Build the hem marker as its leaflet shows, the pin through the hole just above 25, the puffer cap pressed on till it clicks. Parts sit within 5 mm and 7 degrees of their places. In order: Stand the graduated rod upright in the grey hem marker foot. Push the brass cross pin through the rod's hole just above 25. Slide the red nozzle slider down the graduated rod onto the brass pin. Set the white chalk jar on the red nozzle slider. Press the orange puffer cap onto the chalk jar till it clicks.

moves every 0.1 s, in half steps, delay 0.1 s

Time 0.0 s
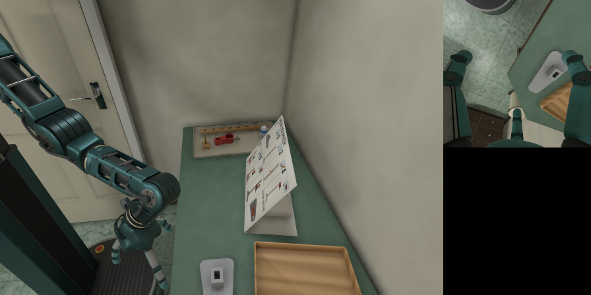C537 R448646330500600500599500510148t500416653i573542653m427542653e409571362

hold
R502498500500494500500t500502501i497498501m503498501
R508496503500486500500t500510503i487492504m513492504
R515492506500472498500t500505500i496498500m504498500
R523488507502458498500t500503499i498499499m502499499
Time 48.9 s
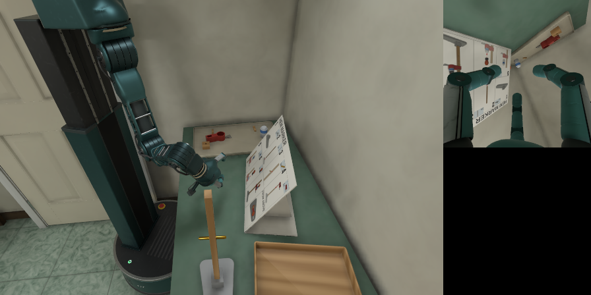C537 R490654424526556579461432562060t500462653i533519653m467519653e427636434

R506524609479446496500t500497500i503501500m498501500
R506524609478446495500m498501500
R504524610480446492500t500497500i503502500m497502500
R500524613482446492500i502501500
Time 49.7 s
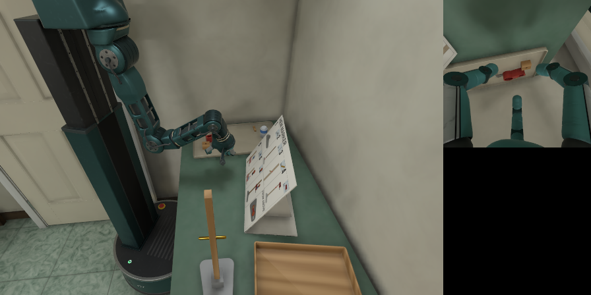C537 R489665469477578558417453530071t500456652i537522653m462522653e428638448

R500524613486454485500
R502522614488456482500
R502522614488458482500
R504520614487458480500
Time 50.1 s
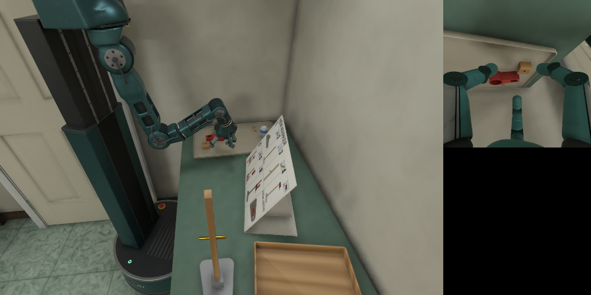C537 R489670492469586540407465505072t500456652i538522653m462522653e430638454

R506518613487458478500
R506514613487458476500
R504510612484460473500
R501504606482460473500
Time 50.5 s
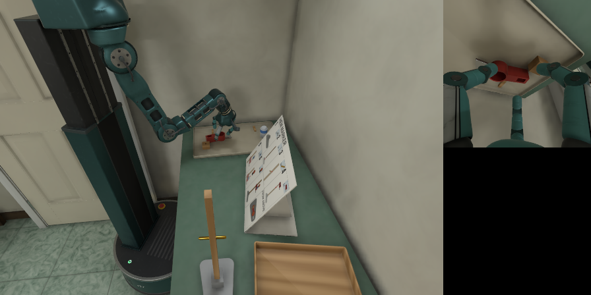C537 R490674515473594522405478479072t500456652i538522653m462522653e434636463

R500502582485468479500
R500498555490478484500
R499500525
hold
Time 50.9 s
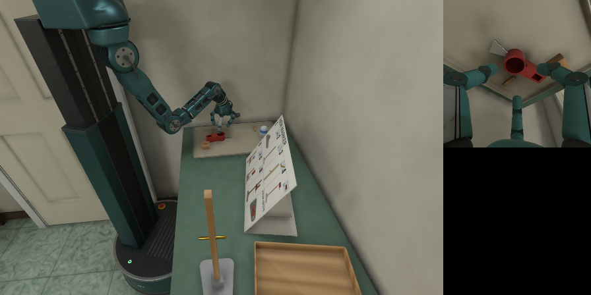C537 R490675530484598507409488461072t500456652i538522653m462522653e437633474

R500500498502500500500
hold
hold
R500508500
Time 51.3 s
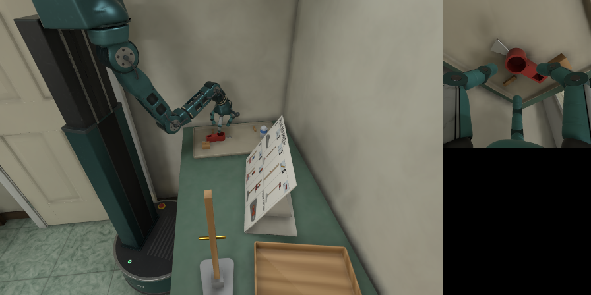C537 R490675530485599508409489461072t500456652i538522653m462522653e437633474

R500518500
R500532498
R500542498
R500548498
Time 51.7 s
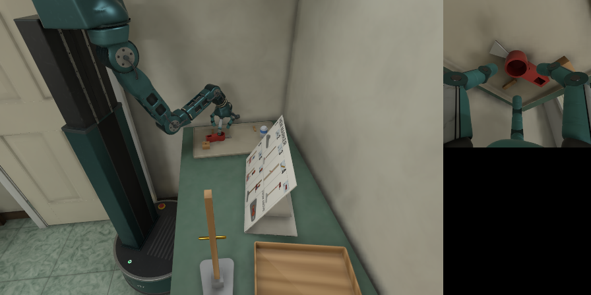C537 R490679530485598508409489461072t500456652i538522653m462522653e436633473

R498548498t500503500i498499500m502499500
R498540498t500505499i494496499m507496499
R500532500t500502500i498499500m502499500
R502520502t500504499i495497499m505497499
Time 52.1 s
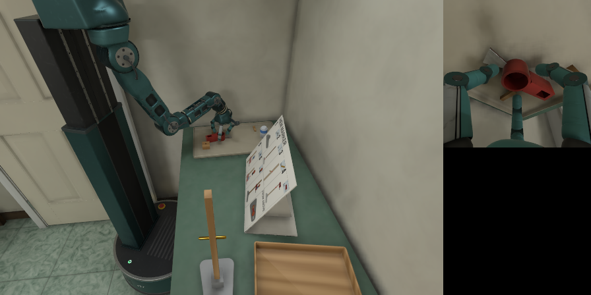C537 R490688529484598508409489461065t500459652i535520652m465520652e435634472

R500512500t500511498i487492497m513492497
R500504500t500502500i497498500m504498500
Rt500498501i503502501m497502501
Ri508504502m492505502
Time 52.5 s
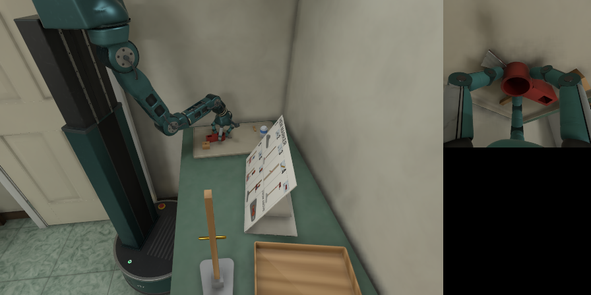C537 R490691529485598508409489461050t500465651i528516651m472516652e435634472

Rt500503501i501501501m499501501
Rt500509500i500500501m501500500
Rt500506499i491495498m510494498
Rt500517494i475486490m525485490
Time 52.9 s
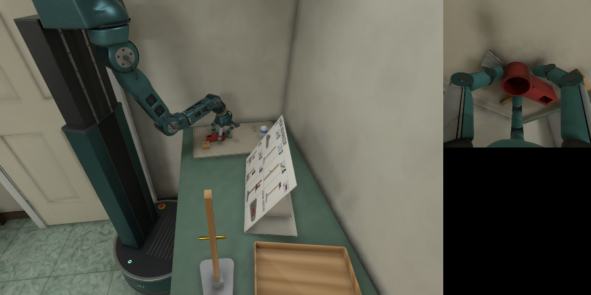C537 R490691529485598508409489461055t500467652i532519653m468518653e435634472

Rt500527487i462478479m537478479
Rt500529486i463479477m536479477
R500500500i464479478m534480478
hold
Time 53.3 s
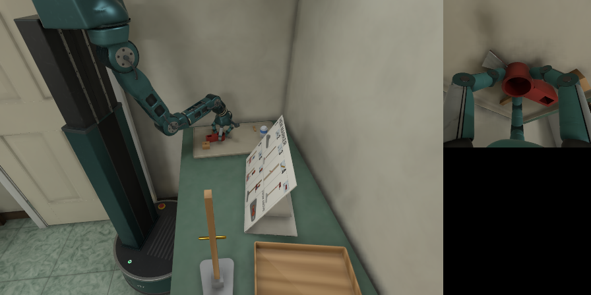C537 R490691529485598508409489461043t500471651i527515651m475514651e435634472

Rt500527487i465479478
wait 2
R500490500
R500478500
R500460500
R502446498
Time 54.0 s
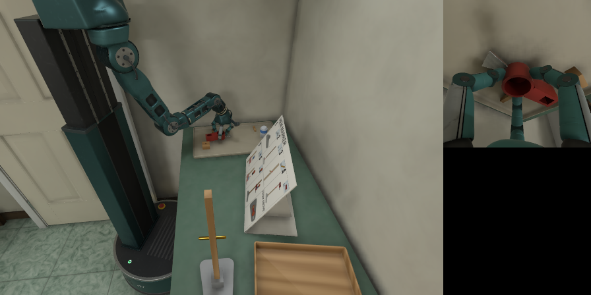C537 R490688529485598508409489461043t500471651i527515651m475514651e435634472

R504440491498500502500
R510442479497504505500
R520448453492510508500
R529456428488518511500
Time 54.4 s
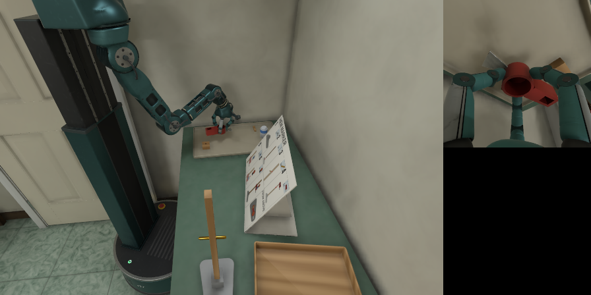C537 R491676527483598507408487463043t500471651i527515651m475514651e437633473

R535460408488522513500
R535462398489524515500
R534462392489524517500
R532462393489524515500
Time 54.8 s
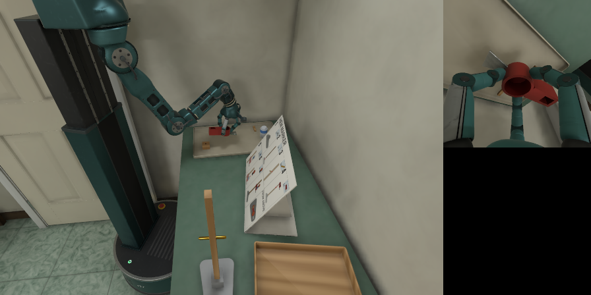C537 R498668507475597503405476479043t500471651i527515651m475514651e442632470

R530464393490526512500
R530464393492526512500i465478478
R532466393496526509500i465478478
R533466390495528507500i465478478
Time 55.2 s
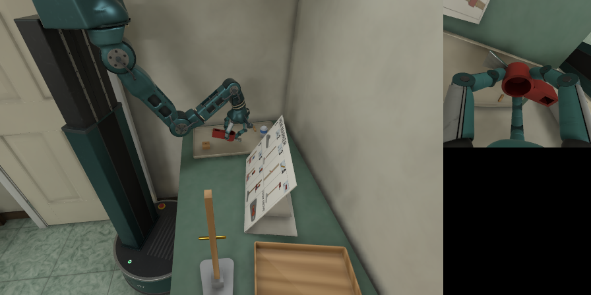C537 R504660486467594504406467497043t500471651i527515651m475514651e449630465

R533468390497528505500i465478478
R534468392497528503500i465478478m533480479
R532470393498528500500i465478478m533480479
R534470392498528498500i465478478m533480479
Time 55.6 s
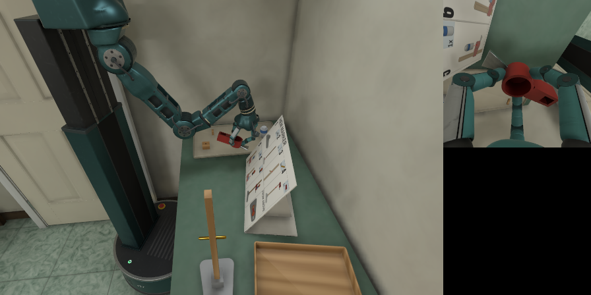C537 R511654463466593509408464517043t500471651i527515651m475514651e457627456

R531468391498526498500i465478478m533480479
R530466393497524497500i465478478m533480479
R530462393497526497500i465478478m533480479
R528460394497526497500i466478478m533480479
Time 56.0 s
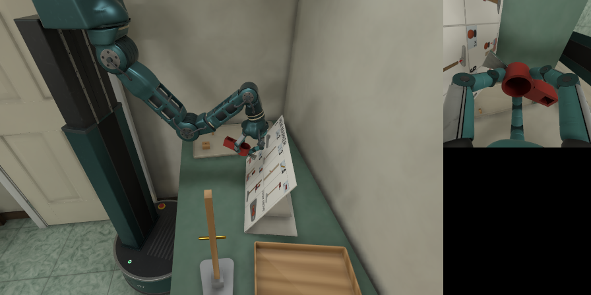C537 R517647441469594515412466534043t500471651i527515651m475514651e463623446

R524458392497524497500i466478478m533480479
R520456393497524495500i466478478m533480479
R516452394497524495500i466478478m533480479
R512448397497524497500i466477478m533480479
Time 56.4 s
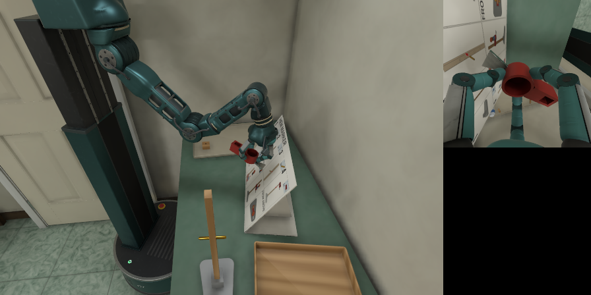C537 R522639419475595519419469550043t500471651i527515651m475514651e469616435

R508444398497522497500i466477478m533480479
R504442399497524495500i466477478m533479479
R501442400497524495500i466477478m533479479
R495440401497524497500i466477478m533479479
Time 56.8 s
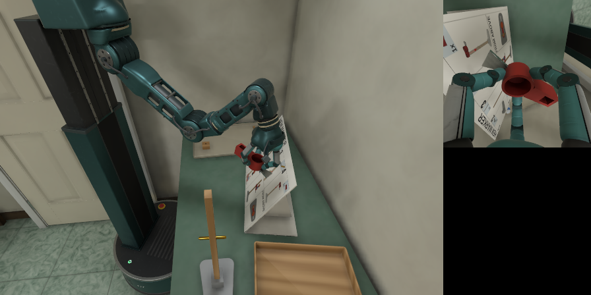C537 R524627398481596521428472564043t500471651i527515651m475514651e474607422

R491438402497524497500i466477478m533479479
R487438403497526495500i466477478m533479479
R482438401496526493500i466477478m533479479
R477438405496526493500i466477478m533479479
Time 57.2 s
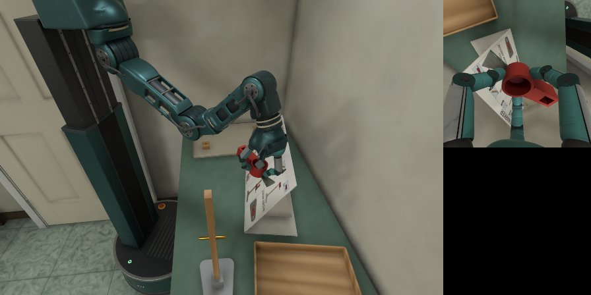C537 R522615378488597522440475576043t500471651i527515651m475514651e475596410

R471438406496526493500i466477478m533479479
R467438407497528495500i466477478m533479479
R461440406494528493500i466477478m533479479
R459440409494528493500i466477478m533479479
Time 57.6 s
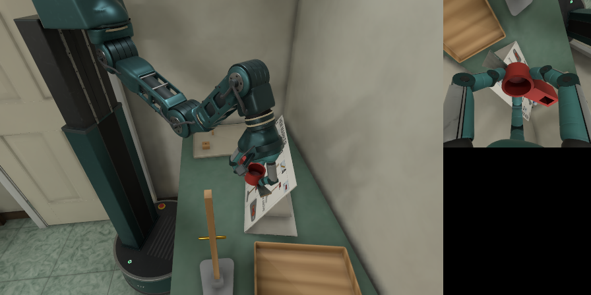C537 R516602358497598522454479587043t500471651i527515651m475514651e472585398

R454442410494528493500i466477478m533479479
R450442413494528493500i466477478m533479479
R447446417492528492500i466476478m533479479
R448448423492526492500i466476478m533479479
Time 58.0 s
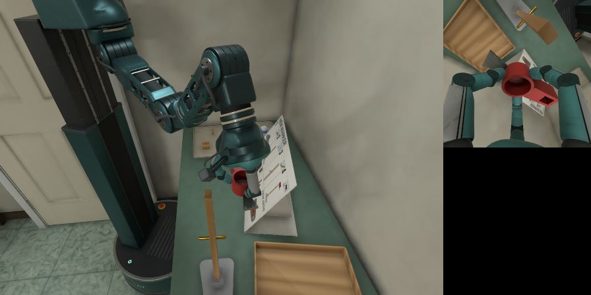C537 R507591340506598517472485595043t500471651i527515651m475514651e467574387

R457458442495520495500i466476478m533479479
R469472462497514497500i466476478m533479479
R486486483i466476478m533479479
R497496495i466476478m533479479
